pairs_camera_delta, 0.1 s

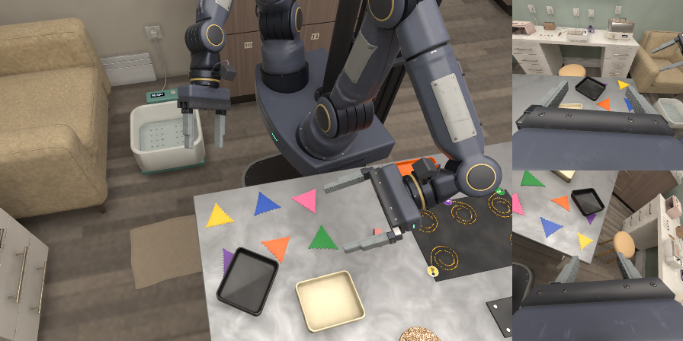R -114 -61 807, -3 99 12, -70 7 -71, 70. L 148 80 647, -92 33 21, -16 -80 58, 110. Camera 785, 0 -56 -83

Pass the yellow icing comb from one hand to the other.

R: position x=+10 y=+36 z=-1 rotation rx=+2.1 ry=-8.4 rz=+0.9 grip=-40 | L: position x=+0 y=+0 z=+0 rotation rx=-0.1 ry=+0.0 rz=+0.1
